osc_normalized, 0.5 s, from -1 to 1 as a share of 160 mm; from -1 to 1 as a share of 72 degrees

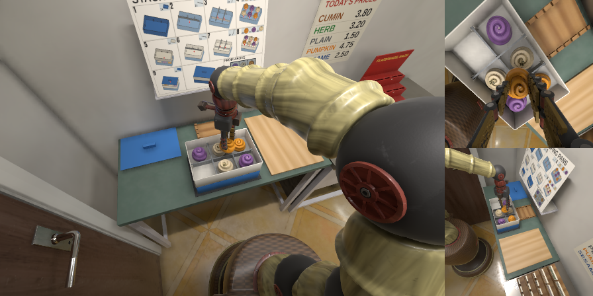R 487 160 188, 7 -4 -100, 93 -35 8, 36. Base. Camera 47 191 771, 57 -2 -82, -3 -100 0

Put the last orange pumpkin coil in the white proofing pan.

[-0.442, 0.503, -0.009, 0.002, -0.006, -0.113, 0.48, 0.000, 0.000, 0.000]
